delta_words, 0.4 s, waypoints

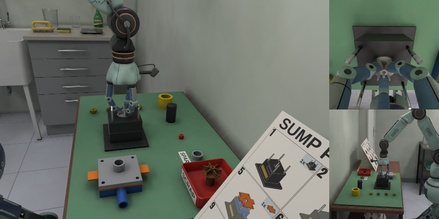R -103 327 645, 0 100 0, -25 0 -97, 10, tips 0 -13 146, 11 7 146, -12 6 146. Base. Camera 435, 3 45 90, 100 -6 0

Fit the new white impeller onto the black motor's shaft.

R right 1 near 1 open 25t500487500i512507500m489507500
